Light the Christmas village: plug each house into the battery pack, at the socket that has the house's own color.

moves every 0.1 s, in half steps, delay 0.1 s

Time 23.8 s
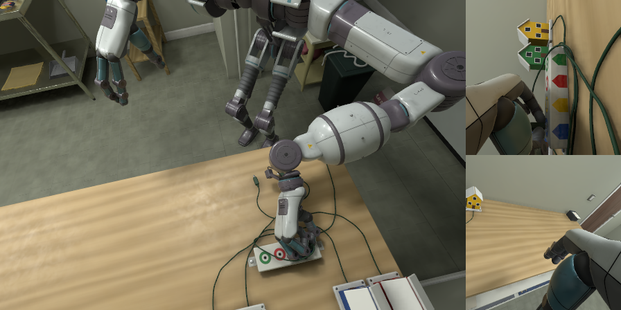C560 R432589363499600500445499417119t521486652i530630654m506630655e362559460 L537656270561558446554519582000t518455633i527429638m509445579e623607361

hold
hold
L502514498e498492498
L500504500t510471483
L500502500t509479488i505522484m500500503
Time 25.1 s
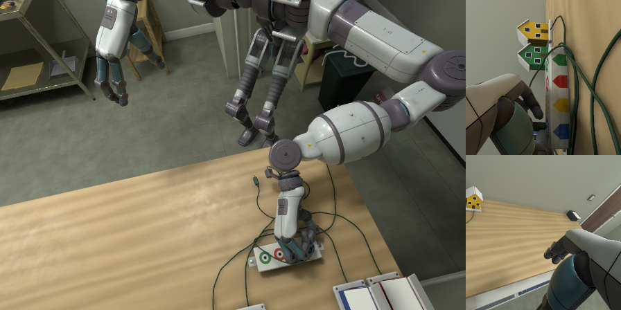C560 R432589363499600500445499417119t521486652i530630654m506630655e362559460 L536655270562558447554518582011t524464633i526419635m508445595e623606361

L506490496507500490500m500499500
L506484496507500488500m500500499
L506484496507500490500t499499500
L504490498t498497500m500500499
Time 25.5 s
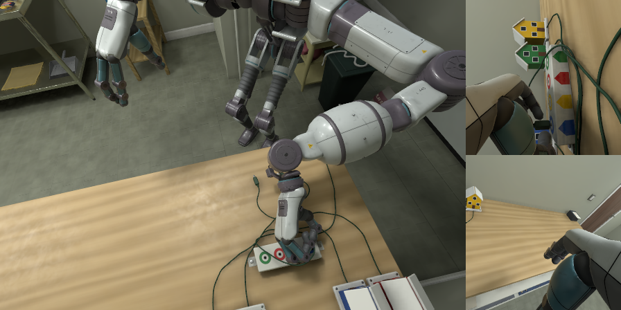C560 R432589363499600500445499417119t521486652i530630654m506630655e362559460 L537653270565557449555512583014t526466633i526420635m508445595e622605360

Lm500500499
Lm500500498
Li500502500m500501499
Lt499496500i500505500
Lt500496500
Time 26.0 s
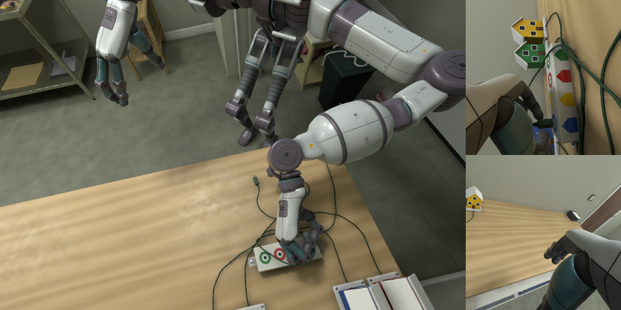C560 R433589363499600500445499417119t521486652i530630654m506630655e362559460 L538652270566556450555509583010t524463634i526421635m508446593e622605360

Li501505500
Lt500497500i500505500
Li500499500
L500500500t500497500i500498500
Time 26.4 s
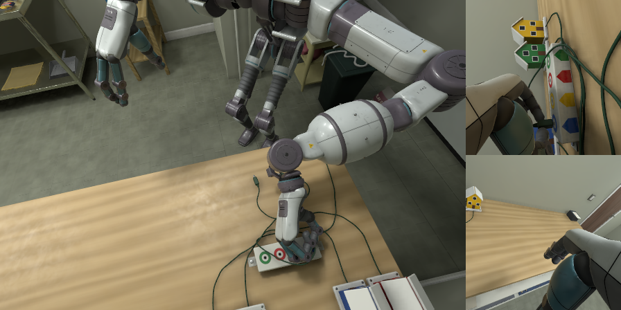C560 R432589363499600500445499417119t521486652i530630654m506630655e362559460 L538652270566556450555509583003t524459634i527426636m508446593e622605360

Lt500496500
Lt500496500
Lt500500499i500501499
Lt501493496i501509496m500500498
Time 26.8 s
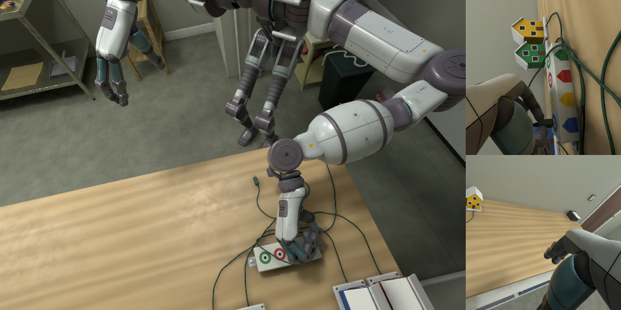C560 R433589363499600500445499417119t521486652i530630654m506630655e362559460 L538652270566556450555509583000t524456634i527424636m508446593e622605360

Lt503482490i504519490m500501496
Lt504474483i505525484
Lt504474484i503525484m500500496
Lm500500496
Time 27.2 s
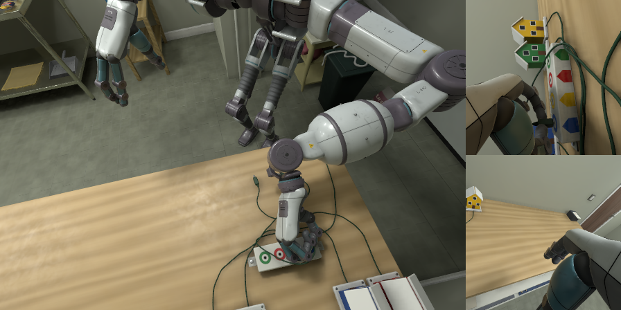C560 R433589363499600500445499417119t521486652i530630654m506630655e362559460 L538652270566556450555509583000t524454632i530427635m508447590e622605360

Lt505474484i504526483m500500496
Lt505473483i505527482m500500496
hold
Lt506473483m500500496
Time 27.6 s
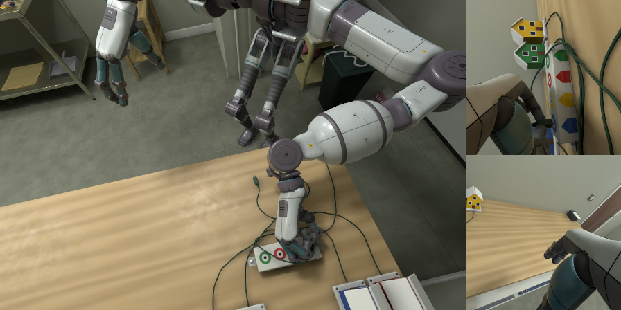C560 R432589363499600500445499417119t521486652i530630654m506630655e362559460 L538652270566556450555509583000t523454633i527427635m508446584e622605360

hold
L502500498498498500500m500499497
L502504498496498502500
L502510500494500504500
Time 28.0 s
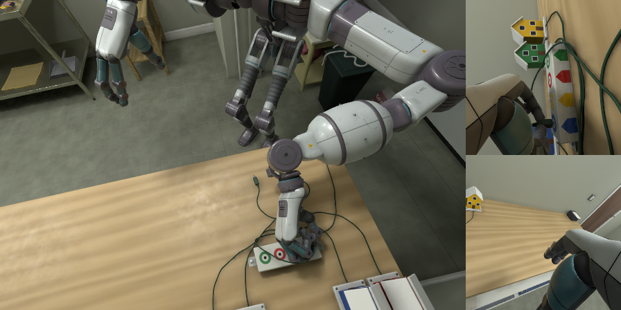C560 R432589363499600500445499417119t521486652i530630654m506630655e362559460 L538652270566556450555509583000t523454633i527427635m508446580e622605360

L502514500492500504500m500499498
L502518498494500502500
L502524498496500502500
L502528496
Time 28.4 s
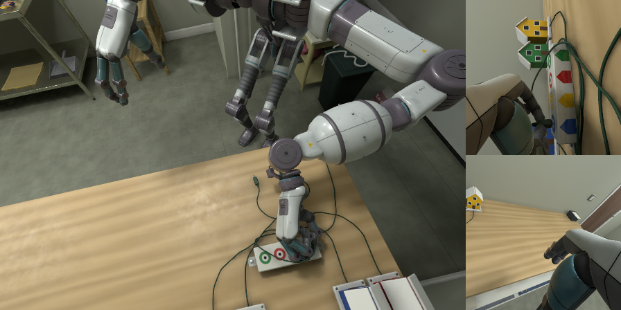C560 R433589363499600500445499417119t521486652i530630654m506630655e362559460 L538653270565555447555515582000t522454632i527427636m508445578e623606361

L504530496
L502530496
L502532496
hold
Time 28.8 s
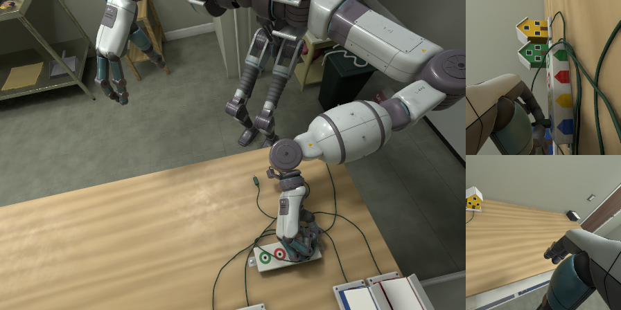C560 R433589364499600500445499417119t521486652i530630654m506630655e362559460 L538654270564555446554517582000t520453632i527427636m508445578e623606361

L504530494
hold
hold
L502518498
L500506500
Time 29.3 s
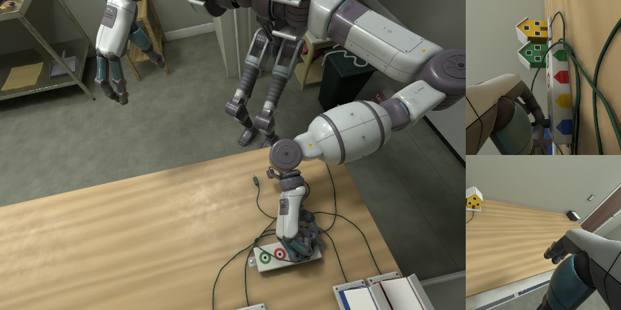C560 R432589364499600500445499417119t521486652i530630654m506630655e362559460 L538654270564555446554517582000t520453631i527427636m508445578e623606361

L500500500
L500498500
Lt506482490i504519488m500500504
Lt504499499i501504496m500501507
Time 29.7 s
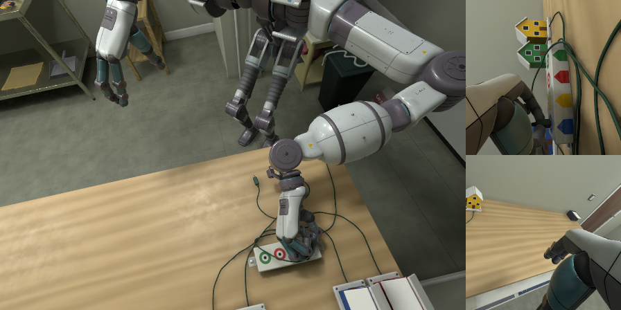C560 R432589363499600500445499417119t521486652i530630654m506630655e362559460 L538654270564555447555515582000t521453632i527427636m508445578e623606361

Lt503512503i499492499m500501513
Lt503514503i499490500m500501510
Lt502514503i499490501m500500507
Lt500505499i499496500m500499504
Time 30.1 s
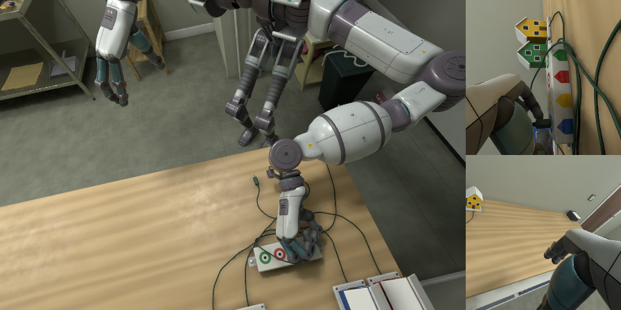C560 R433589363499600500445499417119t521486652i530630654m506630655e362559460 L538654270564555447555515582012t524465635i526419635m508446591e623606361

Lt500500498
Li500501500m500499502
hold
L498500502t500499500
L492500504
L486498509502500502500
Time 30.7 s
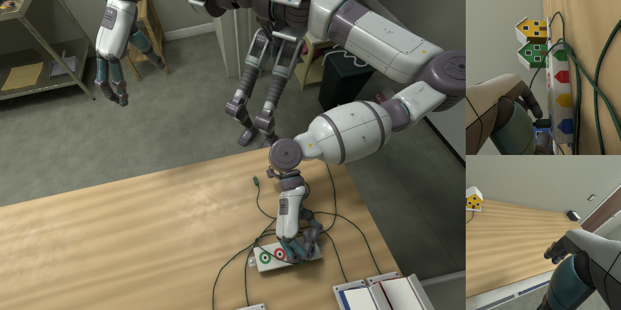C560 R433589363499600500445499417119t521486652i530630654m506630655e362559460 L538654270564555447555515582015t524467633i526417635m509445594e623606361

L481494513508504506500m500500499
L477490517517510509500
L475486519525514513500
L475484521531516514500
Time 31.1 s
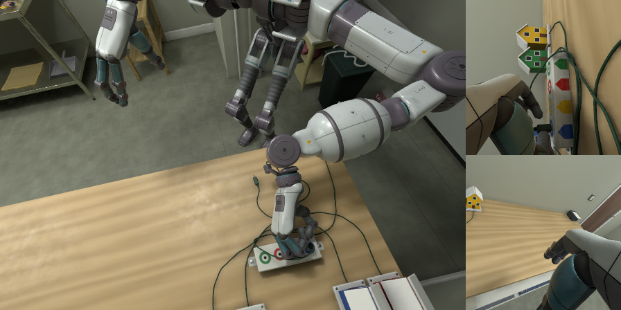C560 R432589363499600500445499417119t521486652i530630654m506630655e362559460 L534653273561560448557513581015t524466633i526417635m509445594e623606361

L477482523533516516500
L479484525533518516500
L481482527533518518500
L483482529533516518500
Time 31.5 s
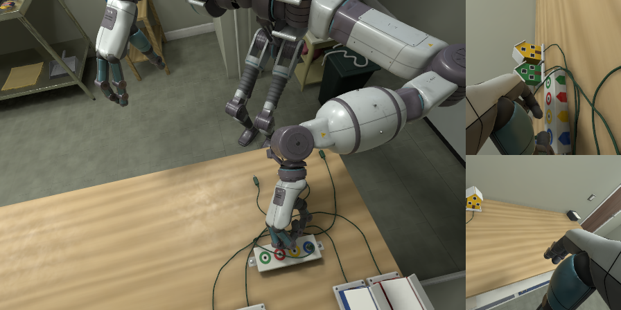C560 R432589363499600500445499417119t521486652i530630654m506630655e362559460 L529650278548576457565502576014t524466633i526417635m509445594e626603363

L490484531533516518500
L492486532533518518500
L496488534533518516500
L498492536533516516500
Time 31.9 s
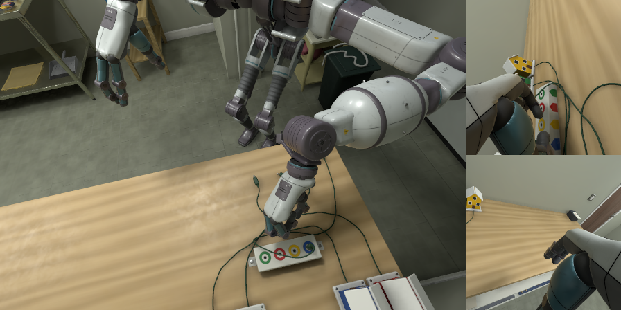C560 R432589363499600500445499417119t521486652i530630654m506630655e362559460 L525648285534589470575494566014t524466633i526417635m509445594e630601366

L502496536533516516500
L504500536535516518500
L504504536535518518500
L506508538535518516500
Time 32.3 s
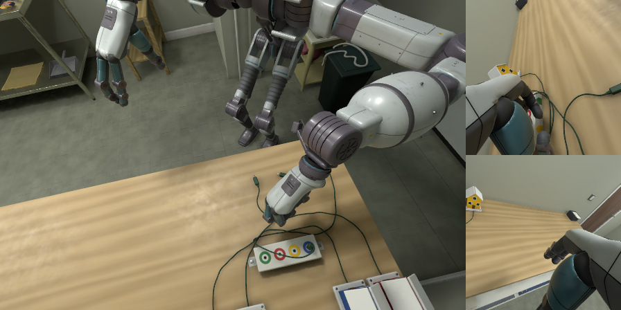C560 R432589363499600500445499417119t521486652i530630654m506630655e362559460 L524647293520597488583489555014t524466633i526417635m509445594e633600369

L508512536533516516500
L508514536533516516500
L508520534535518516500
L508522532535518516500e502500500
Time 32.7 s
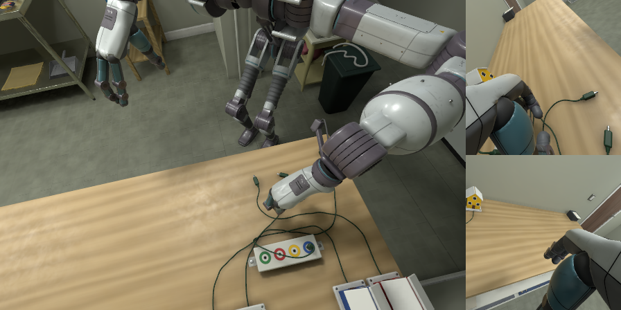C560 R432589363499600500445499417119t521486652i530630654m506630655e362559460 L525648302509599509590488541014t524466633i526417635m509445594e635600372

L506526530535516516500e498502498
L506528530533516516500e496502494
L503532526535516516500e487512489
L501530522533518516500e481514481
